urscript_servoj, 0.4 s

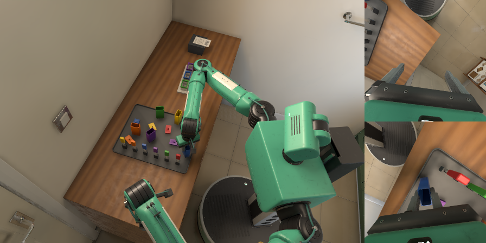R joints 79 59 -84 135 -96 92 -32, 405 -231 894, -1 0 -100, 95 30 0, 27. L joints 109 29 -92 87 106 -97 60, 617 118 1092, 0 0 -100, 0 100 0, 110. Torso joints 572. Base. Camera 558 349 2052, -11 -54 -84, -99 11 6
servoj([1.3864, 1.0341, -1.4587, 2.3538, -1.6687, 1.6030, -0.5664]) # right
rq_move(192) # right
servoj([1.9052, 0.4997, -1.6136, 1.5268, 1.8579, -1.7000, 1.0398]) # left
rq_move(0) # left
set_torso([0.572])
set_base([0.000, 0.000, 0.0000])

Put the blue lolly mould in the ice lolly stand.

servoj([1.4607, 1.0412, -1.3931, 2.3606, -1.5562, 1.6698, -0.5643]) # right
rq_move(255) # right
servoj([1.9052, 0.5000, -1.6135, 1.5277, 1.8579, -1.6999, 1.0404]) # left
